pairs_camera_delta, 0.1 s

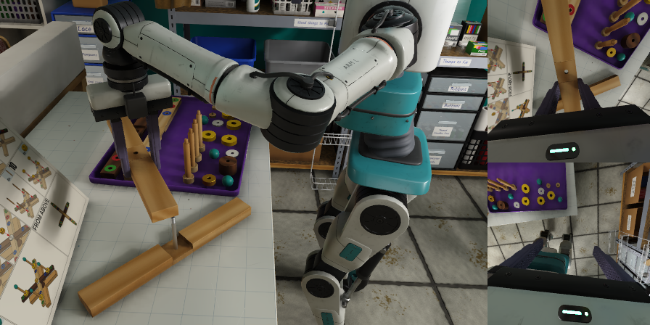R 155 -456 1049, -3 82 57, 30 -54 79, 128. L -193 5 733, -3 82 57, 89 -24 39, 45. Base. Camera 568, 3 -82 -57

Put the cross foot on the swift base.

R: position x=+0 y=+0 z=+0 rotation rx=+0.1 ry=+0.0 rz=+0.0 | L: position x=+21 y=+21 z=-44 rotation rx=+0.2 ry=-4.9 rz=-3.4 grip=-10 | base forward=+0 left=+0 turn_left=+0.0
